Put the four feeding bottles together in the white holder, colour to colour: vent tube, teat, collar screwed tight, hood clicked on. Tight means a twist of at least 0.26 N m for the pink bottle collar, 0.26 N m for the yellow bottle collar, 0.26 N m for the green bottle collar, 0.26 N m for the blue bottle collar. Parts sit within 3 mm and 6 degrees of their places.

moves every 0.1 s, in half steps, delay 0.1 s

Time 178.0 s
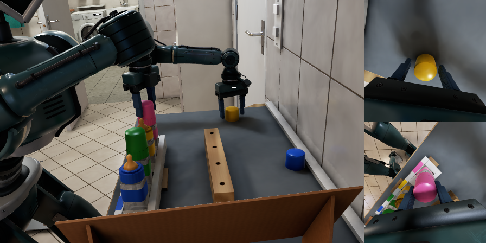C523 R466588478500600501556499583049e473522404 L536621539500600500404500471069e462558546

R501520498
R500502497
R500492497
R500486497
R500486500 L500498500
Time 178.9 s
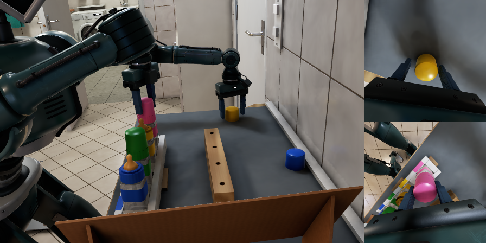C523 R466586478500600500555500583049e472521404 L537621539500600500404500471069e462558546

R501514498500480500500 L500504500
R500512500
R500506500500494500517
hold
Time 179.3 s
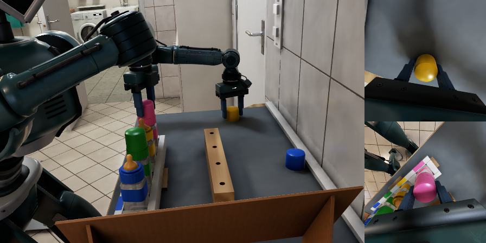C523 R466588478500600501548500588049e473523404 L537622539500600500404500471050e462558546

L500500500500500500492
hold
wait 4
L498500499
hold
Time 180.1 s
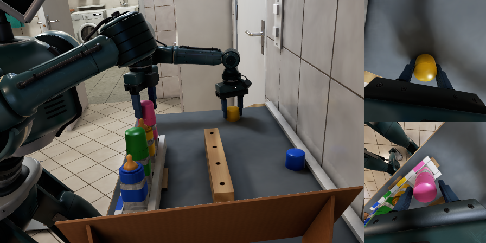C523 R466588478500600501547500588066e473523404 L537622539500600500404500471049e462558546

L498500499
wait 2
R500474500 L497476498500494500500
R498446499 L493450493500486500500
R500418493 L479426478500480500500e487466522
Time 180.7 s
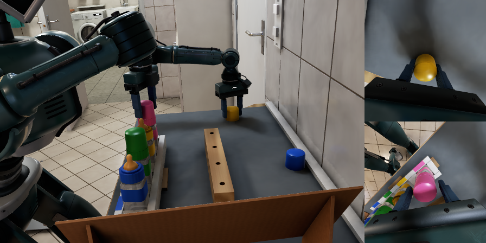C523 R466586478500600501547500588066e473522404 L536620538500600500405500470049e462557546

R504408481 L463420459500476500500e478458531
R513422450 L450422446500474500500e475464532
R519448418 L444432436499474502500
R524468400 L442440430499474502500
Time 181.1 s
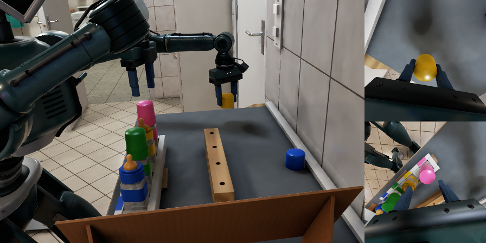C523 R467569473500600501547499588066e471514398 L529604531501600501411501455049e457550552

R525476395 L437446426499474502500
R524482392 L434452427499474502500
R524486392 L434456424499474502500
R524490392 L432460423499472502500
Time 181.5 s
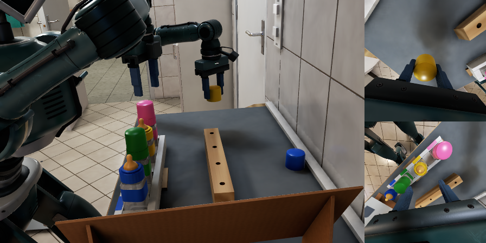C523 R473563449500600501547499588066e471514370 L515591514501600501423501437049e453546556

R526492394 L432462423499472502500
R527492392 L431464420499474502500e510482490
R525494391 L431466420499474502500e513474485
R524498392 L430470419499474502500
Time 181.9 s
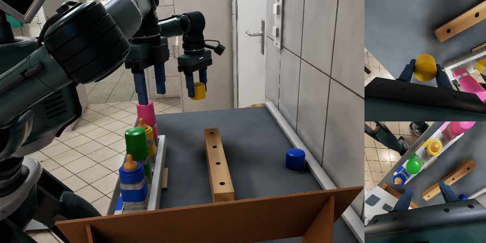C523 R478561429500600501547499588066e467516355 L503584499501600501435501424049e454543555

R524500392 L430472419499474502500
R526502394 L431474417499474502500
R525504395 L431476417499472502500
R520510412 L428482418499472502500
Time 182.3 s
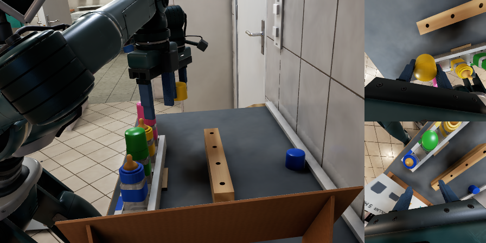C523 R485561403500600501547499588066e456524333 L487577480500600501453501412049e461537547

R517514434 L428484418497474500500
R510510465 L430490419497474500500
R504504488 L430498422499474502500
R500500500498500499500 L443512435499478502500e525476444
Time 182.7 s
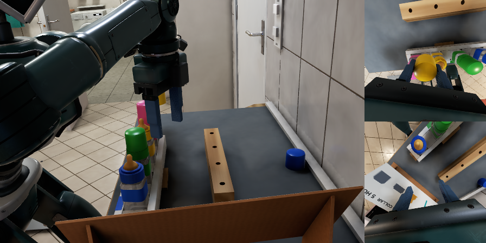C523 R487563391500600501547499588066e452527328 L473574464501600500469500405049e466533538

L459520454499482502500e517486458
L480516476
hold
hold
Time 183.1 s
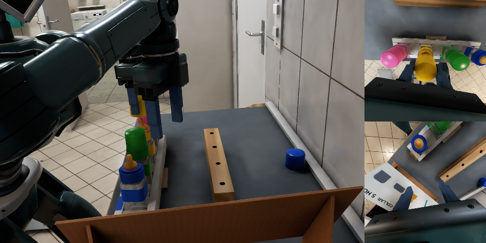C523 R488563391500600500547500588066e452527327 L464577454500600500481500402049e471530528

hold
L502518501
L504538501
L504548501
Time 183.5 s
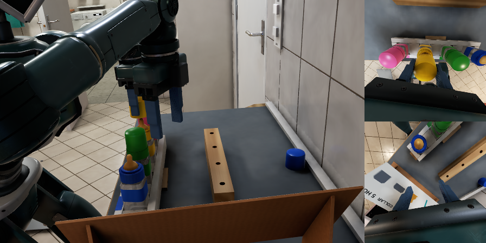C523 R487563391500600500547500588066e452527328 L465578454500600500481500402049e471531529

L502548501
L500542500
L500536500
L500532500
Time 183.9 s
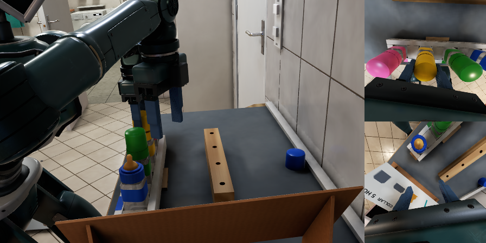C523 R487563391500600500547500588066e452527328 L465589454500600500481500402049e472536529

L503540500
L503542500
hold
hold
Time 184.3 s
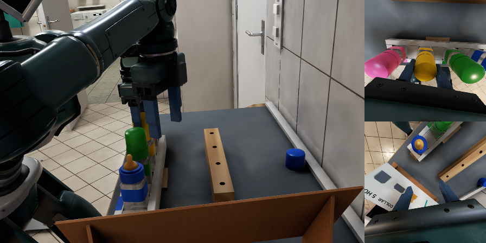C523 R487563391500600500547500588066e452527327 L465589454500600501481501402049e472537529

hold
L502522501
L500502500
L501492498
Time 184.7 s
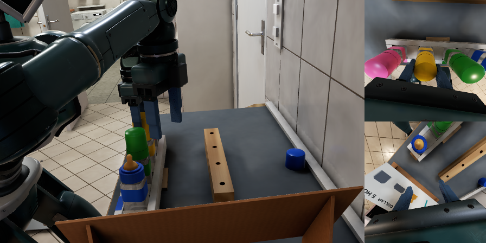C523 R487563391500600500547500588066e452527327 L465589454500600500481500402049e472537529

L500486497
hold
L500494500
hold
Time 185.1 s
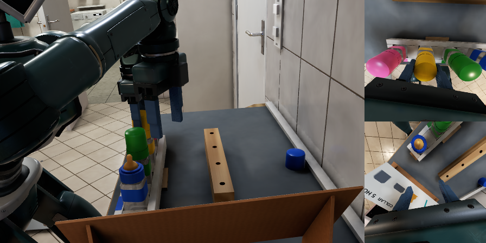C523 R487563391500600500547500588066e452527328 L465587454500600500481500402049e472536528

hold
L500506500500494500500
L500512500500490500500
L500512500
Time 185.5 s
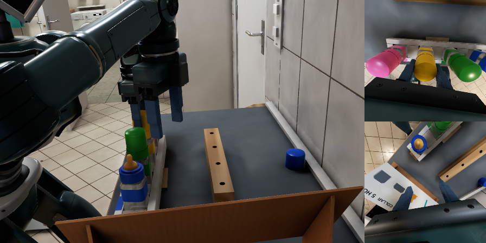C523 R487563391500600500547500588066e452527328 L465588454500600500484500401049e472536529

L500506500500498500517
hold
hold
hold
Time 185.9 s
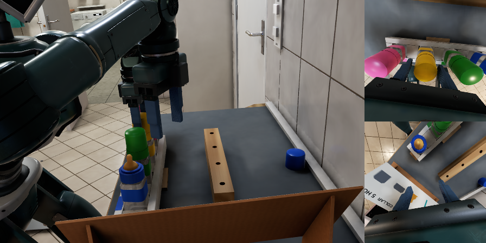C523 R487563391500600500547500588066e452527328 L465589454500600500485500401066e472537529

hold
hold
L500476500500500497500
L506454499
L533454491499498494500
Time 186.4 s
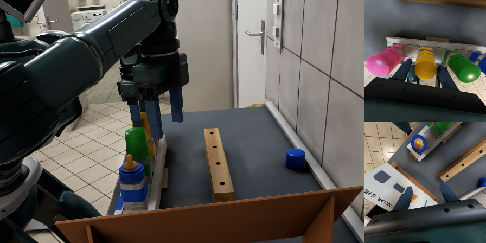C523 R488563391500600500547500588066e452527328 L465585454501600500485500401066e472536529

L564470486499498494503
L588490483499498492500e504496488
L600508482499498492500e507504483
L606518484499498492500e509512480
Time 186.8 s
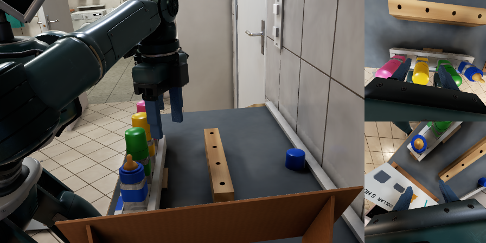C523 R487563391500600500547500588066e452527328 L479580451505600499487500401069e472533527

L606524489500498493500e510516482
L604526495499498492500e511516478
L605528500499498492500e509518484
L605528508499498492500e508520486
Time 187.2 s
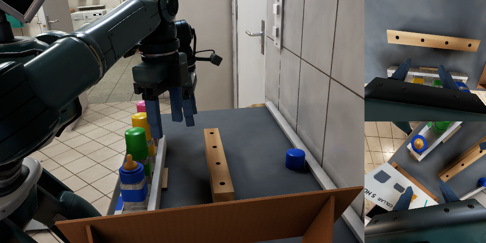C523 R487563391500600500547500588066e452527328 L502585450510599499488500401069e474535523

L603530516499498492500e506518487
L601530527499498492500
L598530535499498492500
L596532541499498492500
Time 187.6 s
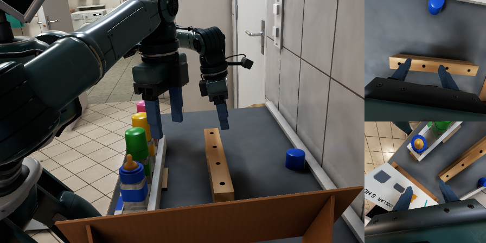C523 R487563391500600500547500588066e452527328 L523591454515599498490500401069e476539520

L593532546499498492500
L588534552500498493500
L586534558500498493500
L584534561500498490500e504518491
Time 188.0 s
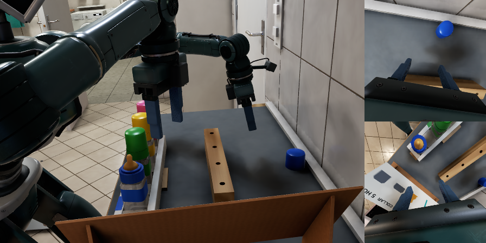C523 R487563391500600500547500588066e452527328 L542598465520598498491500400069e477544518

L578536560500498490500e505518486
L564534552500498493500e504518483
L548532539499500494500
L527520521
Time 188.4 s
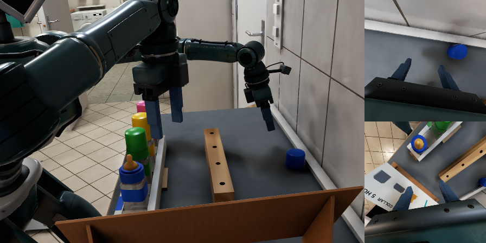C523 R488563391500600500547500588066e452527328 L557605477525597498493500400069e478548515

hold
hold
L500500500
hold
B501496500
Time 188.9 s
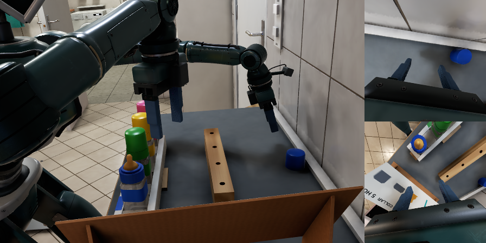C523 R487563391500600500547500588066e452527328 L559607478526597498492500400069e478550514

B503490500
B506482500
B508475500
B509470500
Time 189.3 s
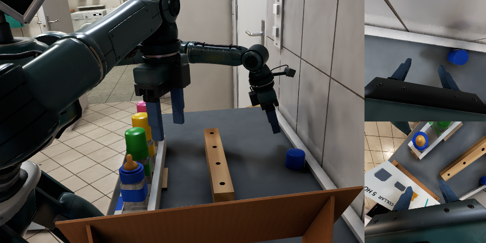C523 R489563386500600500547500588066e454527321 L561607474526597498492500400069e480550507

B509467500
B510466500
B510467501
B509470501
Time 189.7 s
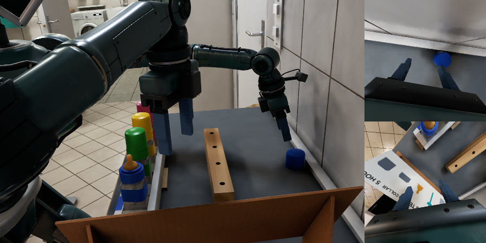C523 R493563374500600500547500588066e457527310 L564607461526597498492500400069e483550496

B507475500
B506481500
B504488500
hold
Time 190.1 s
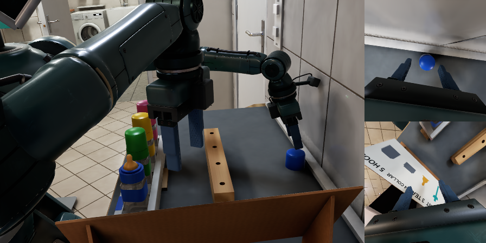C523 R496563362500600500547500588066e461527299 L568607450526597498492500400069e486550485

hold
hold
hold
hold
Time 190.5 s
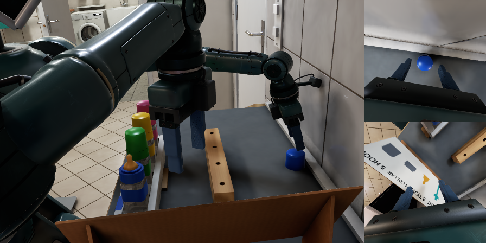C523 R497563362500600500547500588066e461527298 L568607449526597498492500400069e487550484

hold
hold
L501526498
L500550497
L500564497
